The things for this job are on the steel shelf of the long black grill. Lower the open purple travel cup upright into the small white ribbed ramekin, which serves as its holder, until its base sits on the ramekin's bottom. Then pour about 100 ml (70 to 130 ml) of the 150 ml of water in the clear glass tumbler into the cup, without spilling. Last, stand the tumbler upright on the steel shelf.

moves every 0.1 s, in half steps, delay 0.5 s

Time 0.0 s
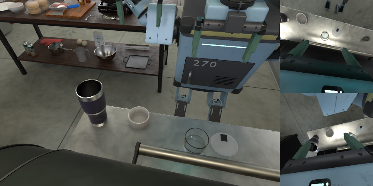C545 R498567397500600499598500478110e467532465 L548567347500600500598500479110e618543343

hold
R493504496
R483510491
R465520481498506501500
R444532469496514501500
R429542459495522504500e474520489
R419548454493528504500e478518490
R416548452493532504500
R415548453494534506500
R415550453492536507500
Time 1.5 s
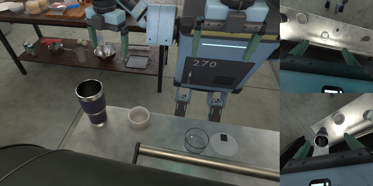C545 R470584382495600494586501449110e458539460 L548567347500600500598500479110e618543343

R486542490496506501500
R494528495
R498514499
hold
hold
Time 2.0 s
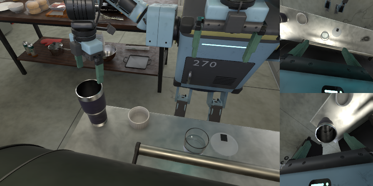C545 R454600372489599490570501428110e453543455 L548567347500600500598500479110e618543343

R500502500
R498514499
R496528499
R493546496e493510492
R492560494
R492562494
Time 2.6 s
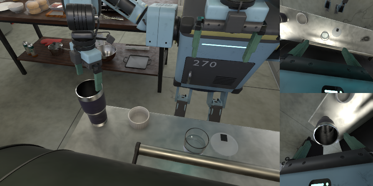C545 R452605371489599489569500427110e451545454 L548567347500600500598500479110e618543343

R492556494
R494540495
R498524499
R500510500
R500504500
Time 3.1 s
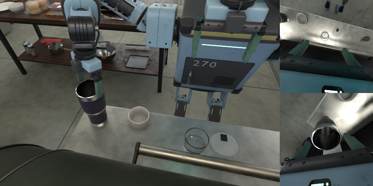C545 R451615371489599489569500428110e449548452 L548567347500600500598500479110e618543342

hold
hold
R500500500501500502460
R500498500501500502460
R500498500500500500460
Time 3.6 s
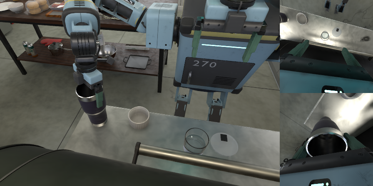C545 R450625370489599489569499428110e447552450 L548567347500600500598500479110e618543343

R500500500500500500460
R500498500500500500490
R500486500500500500490
R502468499500500500490
R508442498
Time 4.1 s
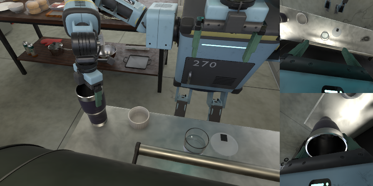C545 R450625370488599489569500428096e447551450 L548567347500600500598500479110e618543343

R518422499
R541422498e524462503
R564438497e526456496
R580464496e525458486
R591486495e525460478
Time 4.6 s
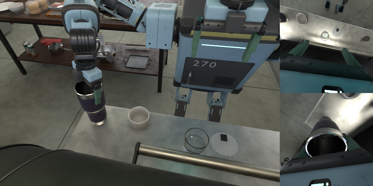C545 R450620370489599490569500428096e447550450 L548567347500600500598500479110e618543343

R594500494e527460471
R594504494e531458465
R589506496e526466463
R580506496e511484459
R562512498e497500461
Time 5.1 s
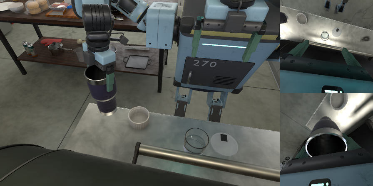C545 R465605369488599489569501427096e453540450 L548567347500600500598500479110e618543343

R543518497e491508465
R522518497e493506477
R508514500
R502506501
hold
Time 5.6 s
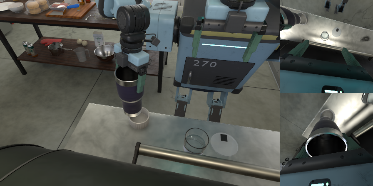C545 R489606368488599490569501427096e460531440 L548567347500600500598500479110e618543343

R500498500
hold
R500500500
R498504501
R496510501
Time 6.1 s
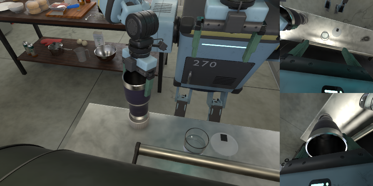C545 R494610368488599489569500427096e459532434 L548567347500600500598500479110e618543343

R496516501
R498520501
R500524500
R502528499
R502526499
R501524502
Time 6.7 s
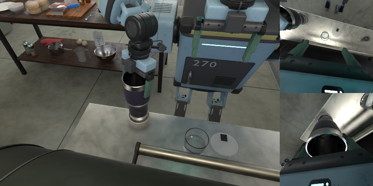C545 R493612368488599489569500427096e458532434 L548567347500600500598500479110e618543343

R500520500
R500516500
R500510500
R500504500
R501504502
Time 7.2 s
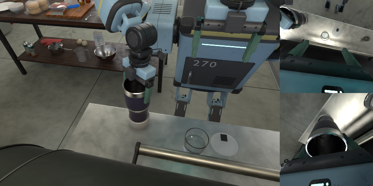C545 R493620368488599489569500427096e458533430 L548567347500600500598500479110e618543343

hold
hold
R500498500
hold
hold
hold
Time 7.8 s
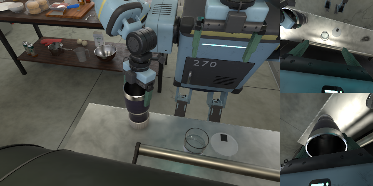C545 R493623368488599489569500427096e458534428 L548567347500600500598500479110e618543343

R500500500500500500514
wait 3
R501496502 L502506499
R503486503 L508518498e518496497
R506468505 L513536496497504503500e537488497
R504440507 L523556493492514507500e557494489
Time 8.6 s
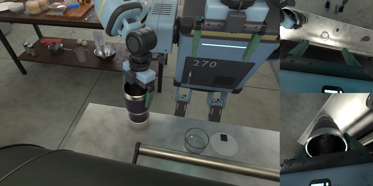C545 R493623367488599490569500427110e457534428 L548567347500600500598500479110e618543343

R493424512 L527570492487520512500e564512476
R467426514 L525564492484524515500e559522474
R438444517 L520560492483526513500e554530473
R417464515500502500500 L516556491483528513500e549530477
R406478514 L514554492484528515500e549536477
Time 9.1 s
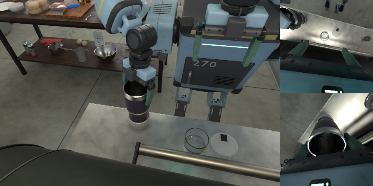C545 R493619368489599489569500427110e458533430 L549571346499600499598501478110e622542342

R405484517 L518554490484526515500e548550473
R405484517 L519552492482526516500e545548478
R404484515 L517554493482526516500e549544483
R404484515e487540525 L515554493483526513500e548540487
R406486514e492530521 L512556492483526513500
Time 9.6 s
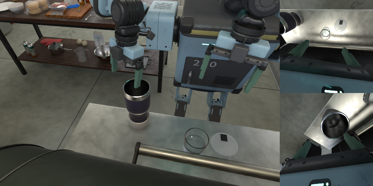C545 R482602372489599489569499427110e453541446 L556589344485598486589507455110e638548335

R414486514501500502500e496520516 L510554493482528516500
R426490512 L508558493484528515500
R444490509 L506556494483526513500
R462494505 L503556495481526514500
R478498503 L499558496482526516500
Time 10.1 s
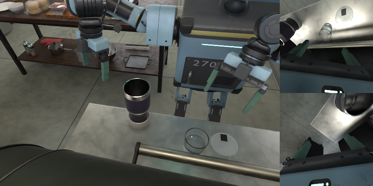C545 R456598376489599489569499427110e445557456 L560604342466591476573510433110e651561330

L497560497486524515500
R498500501 L497560497487520512500
L495556497490514507500e513544502
L495546497495508504500
L495530497
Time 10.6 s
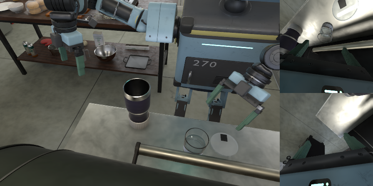C545 R438594379489599489569500427110e444561459 L562620340447580473552505415110e663575328

L498518499
L498508499
hold
L500500500
hold
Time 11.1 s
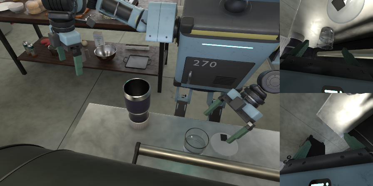C545 R437594379488599489569500427110e444561459 L561635340436572475537500407110e669590328

L498504499
L490512495
L480524489
L469534487
L462542484
L459546483
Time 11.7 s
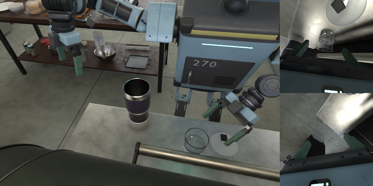C545 R437594379488599489569500427110e444561459 L561638339436572475537500407110e669592328

L460544485
L464540486
L469534488
L479522492
L488512495
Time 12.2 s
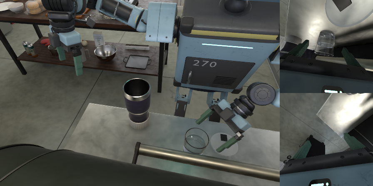C545 R437594379488599489569500427110e444561459 L554645337436572475537500407110e662597327

hold
hold
L500500500
hold
L500500500500500500460
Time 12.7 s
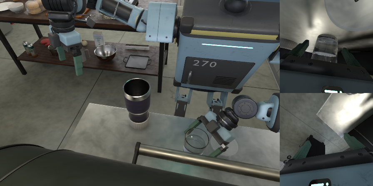C545 R437594379488599489569500427110e444561459 L545656333436572475536500407110e654604326

L500500500500500500460
L500500500500500500460
L500500500500500500460
L500500500500500500460
L500500500500500500490
L500496500500500500490
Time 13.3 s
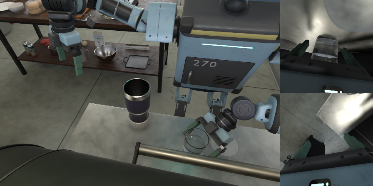C545 R437594379488599489569500427110e444561459 L545656333436572475536500407104e653605326

L500488500500500500490
L500474500
L499456502
L495440512499502502500
L487426527499506502500e486448494
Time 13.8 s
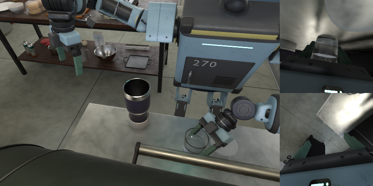C545 R437594379488599489569500427110e444561459 L545656333436572475536500407073e653605326

L478426544502510501500
L467438564511514501500
L461450579519516500500
L460454581523518501500
L461454583527518500500
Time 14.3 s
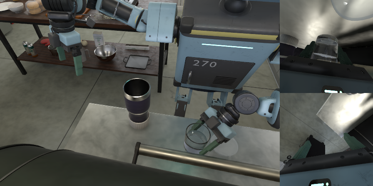C545 R437594379488599489569500427110e444561459 L544648334435572475536500407073e653599325

L461454583529518499500
L461454583529518498500
L461456583529516498500
L461454583529516498500
L462454583528518496500
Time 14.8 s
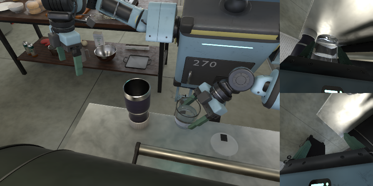C545 R437594379488599489569500427110e444561459 L535632351433574493523512404073e642589324

L461454579526516496500
L458456567522512495500
L457462551516510497500
L459468531508506500500
L465474517504502501500
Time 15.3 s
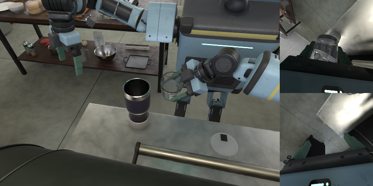C545 R437594379488599489569500427110e444561459 L524619375436573524509538408073e626586325

L477484507
L487490500
L495494497
hold
hold
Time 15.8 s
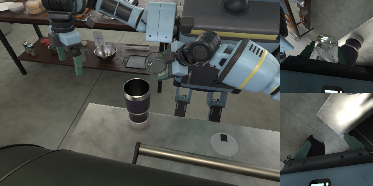C545 R437594379488599489569500427110e444561459 L512609391443569544501554416073e609586330

hold
hold
hold
hold
hold
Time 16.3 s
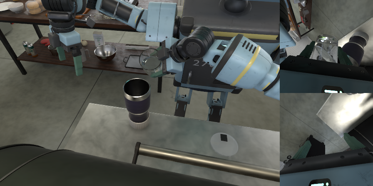C545 R437594379488599489569500427110e444561459 L508606392443569544500554416073e606585332

hold
hold
hold
hold
hold
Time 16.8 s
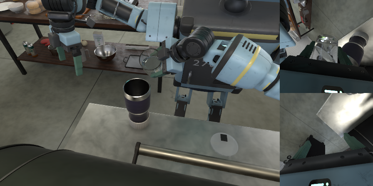C545 R437594379488599489569500427110e444561459 L508606392443569544500554416073e606585332

hold
hold
hold
hold
hold
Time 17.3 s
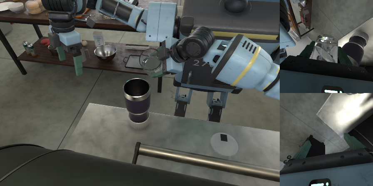C545 R437594379488599489569500427110e444561459 L508606392443569544500554416073e606585332

hold
hold
L485492500510500497500
L470486499519500494500
L463482497529500493500
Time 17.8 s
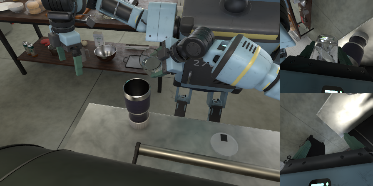C545 R437594379488599489569500427110e444561459 L508606392443569544500554416073e606585332

L465478496535500491500
L474478496536500489500
L484480495534500489500
L494484494531500493500
L498486494527500494500
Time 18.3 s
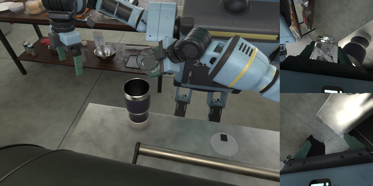C545 R437594379488599489569500427110e444561459 L505605391444567549502560420073e603587333

L498490494521500494500
L499492496515500495500
L499494498514500498500
L501494498514500498500
L501496498511500496500
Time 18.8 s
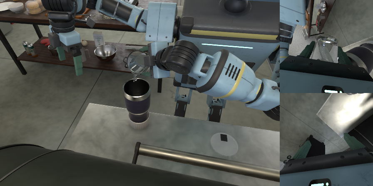C545 R437594379488599489569500427110e444561459 L499600390450553569508582443073e598596337

L499494498511500496500
L499494498511500496500
L499494498510500497500
L499494498510500497500
L499496498510500497500
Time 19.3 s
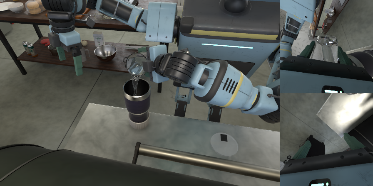C545 R437594379488599489569500427110e444561459 L499599389452543577512590458073e597601338

L499496498508500498500
hold
L500498500504500499500
hold
hold
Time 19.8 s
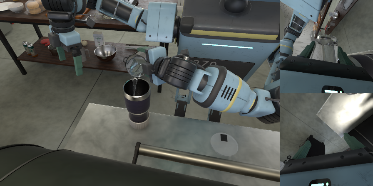C545 R437594379488599489569500427110e444561459 L499598388454536581516593467073e596604339

L500500500497500503500
L501504504483500507500e506480492
L504510505471500509500
L504512507466500511500
L502512508464500511500
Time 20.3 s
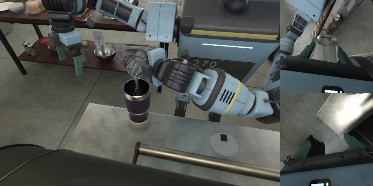C545 R437594379488599489569500427110e444561459 L499597388454533582517594471073e596605339

L504512507464500511500
L506514506466500511500
L506508505479500506500
hold
hold
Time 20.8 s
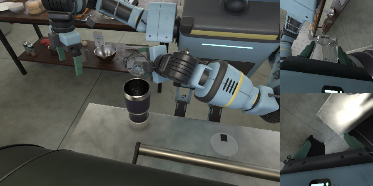C545 R437594379488599489569500427110e444561459 L499599389452545575511588454073e597599337

hold
hold
hold
hold
hold
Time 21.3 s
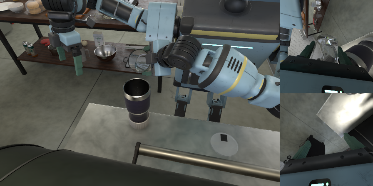C545 R437594379488599489569500427110e444561459 L500602391449559563506575434073e599592336

hold
hold
hold
hold
hold
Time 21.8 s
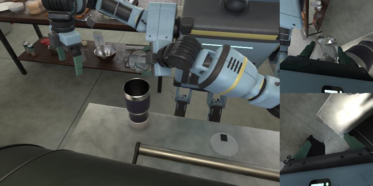C545 R437594379488599489569500427110e444561459 L500602391449558563506575435073e599593336

hold
L502502501495500504500
L505504503489500505500
L515510502481498506500
L527516500473498508500
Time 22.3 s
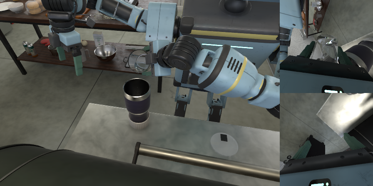C545 R437594379488599489569500427110e444561459 L500602391449558563506575435073e599593336

L537520499469500509500
L544524495469500509500
L556534479477498507500e559484474
L567546459484494503500e575496471
L562550435482488503500
